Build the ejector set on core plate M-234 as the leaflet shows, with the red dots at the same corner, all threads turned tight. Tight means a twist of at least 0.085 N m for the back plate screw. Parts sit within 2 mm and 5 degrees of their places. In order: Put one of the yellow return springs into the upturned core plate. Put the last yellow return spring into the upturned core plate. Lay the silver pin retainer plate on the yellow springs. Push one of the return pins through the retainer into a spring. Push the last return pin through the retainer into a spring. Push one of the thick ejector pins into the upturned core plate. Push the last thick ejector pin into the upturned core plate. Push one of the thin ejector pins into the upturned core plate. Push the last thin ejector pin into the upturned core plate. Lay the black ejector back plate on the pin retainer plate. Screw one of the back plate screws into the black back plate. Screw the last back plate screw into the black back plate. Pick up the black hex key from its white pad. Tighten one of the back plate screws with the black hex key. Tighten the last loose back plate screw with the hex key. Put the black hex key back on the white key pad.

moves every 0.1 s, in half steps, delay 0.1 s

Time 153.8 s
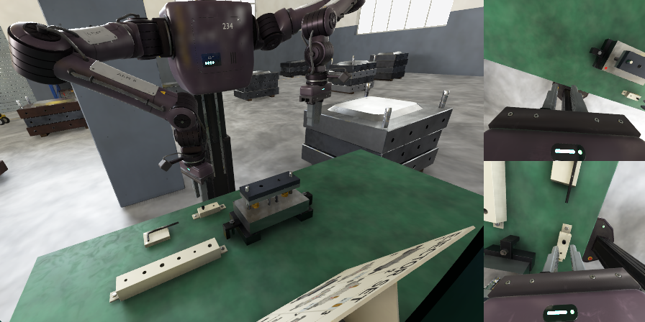C527 R459603398500600501431499572022e400494377 L556561435500600500424500435025e597464491

R498530500
R498532500
R498528500
R498522502
R498514500
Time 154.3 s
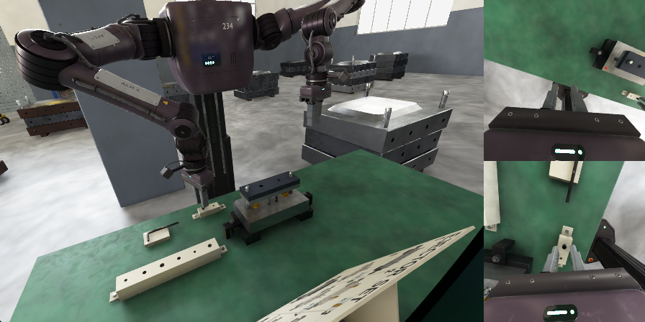C527 R459610397500600501431499572022e401497377 L556561435500600500424500435025e597464491

R498506502
hold
hold
R500500500500498500478
hold
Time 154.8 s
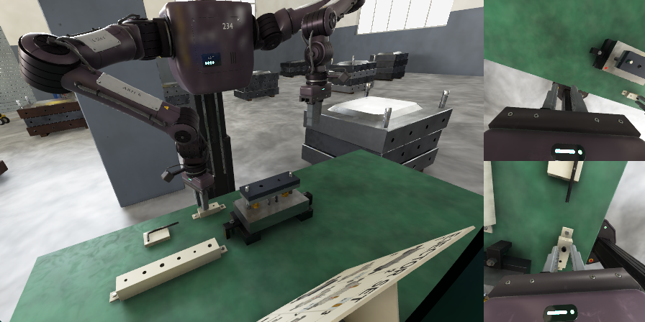C527 R459612397500600501431499572022e402499377 L556561435500600500424500435025e597464491

hold
hold
hold
hold
hold
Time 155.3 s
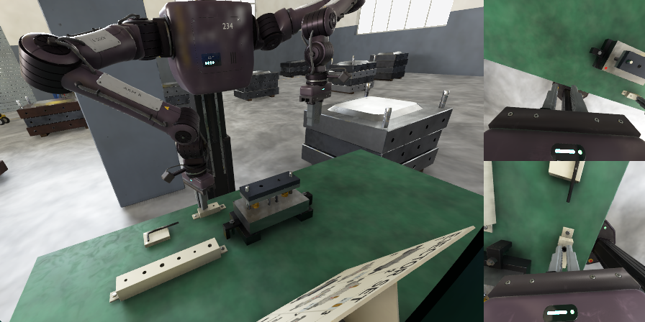C527 R459612397500600501430499572008e402499377 L556561435500600500424500435025e597464491

hold
R500484502
R504468501
R518452497498496500500
R533438491498490500500
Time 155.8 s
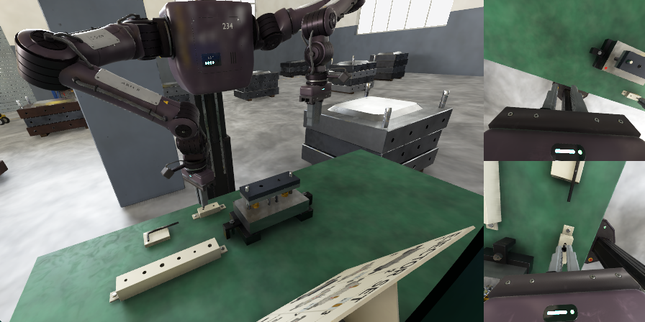C527 R460607397500600500430500572008e401497377 L556561435500600500424500435025e597464491

R555428487500480500500
R568426483500474500500
R573428479500470500500
R577432479500468500500
R581434478500468500500e575456496
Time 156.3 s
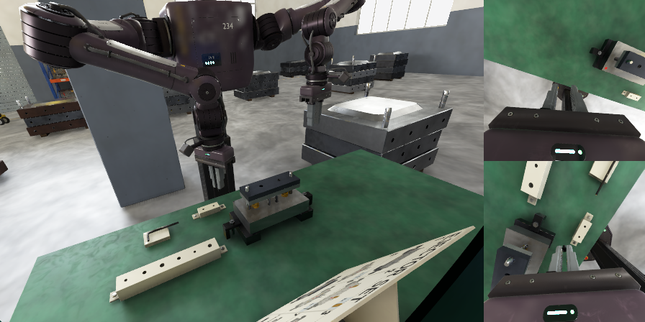C527 R477588392500600500416500554008e412488373 L556561435500600500424500435025e597464491

R581438478500468500500
R578450481500472500500
R572462482500476500500e569458509
R562480484500482500500e565466512
R550496486500486498500
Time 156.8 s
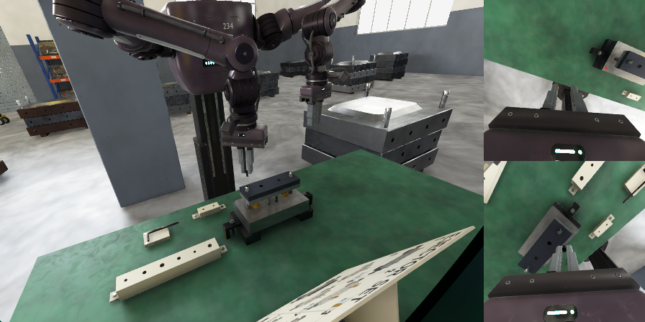C527 R499575386500600500405500530008e431476374 L556561435500600500424500435025e597464491

R533518491500490498500
R519532494
R507528496500498500500
R502514500
R498508502
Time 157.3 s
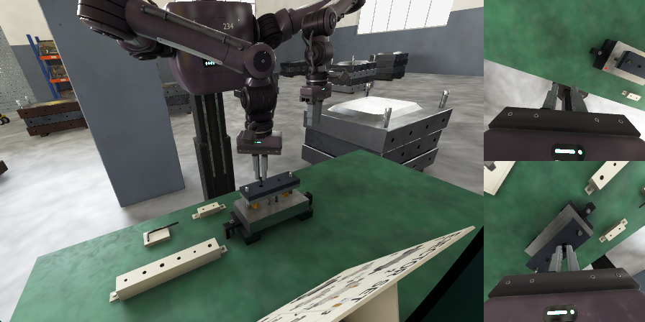C527 R506580384500600500403500524008e440477375 L556561435500600500424500435025e597464491

R496506503
R496504501
hold
hold
hold
hold
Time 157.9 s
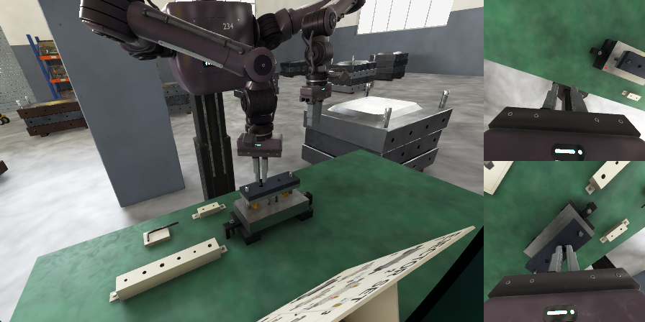C527 R506581384500600500403500524008e441479375 L556561435500600500424500435025e597464491

hold
R496498501
R494498501
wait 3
R498504500
R498510500
R498514502
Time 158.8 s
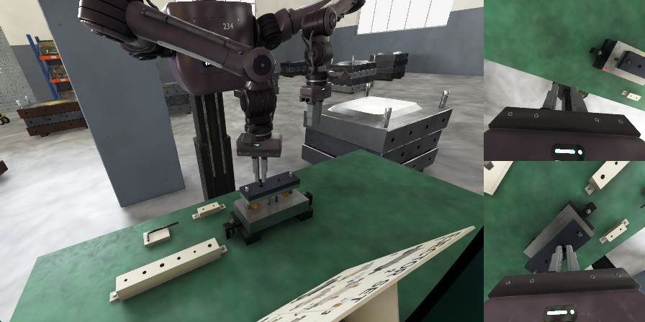C527 R506582384500600500403500524008e441479375 L556561435500600500424500435025e597464491

R498514502
R498514500
R496510501
R496504501
hold
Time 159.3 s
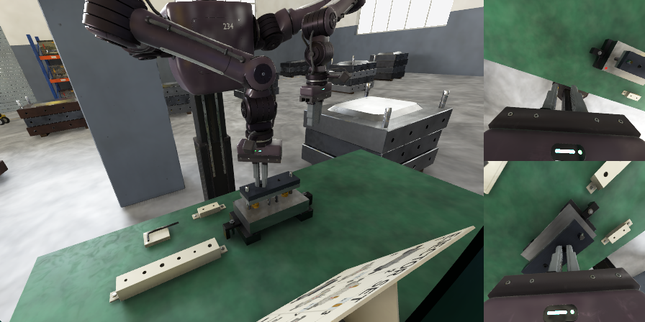C527 R506585384500600500403500524008e441481375 L556561435500600500424500435025e597464491

hold
hold
R496502501500544500500
R496502501500590500500
R496502501500606500500
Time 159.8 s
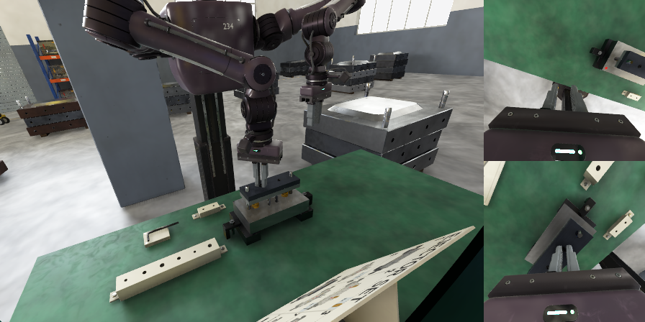C527 R506585384500600500411500545008e441482375 L556561435500600500424500435025e597464491

R496502501500606500500
R496502501500606500500
R496502501500608500500
R496500501500608500500e500510500
R496498501500606500500e506500501
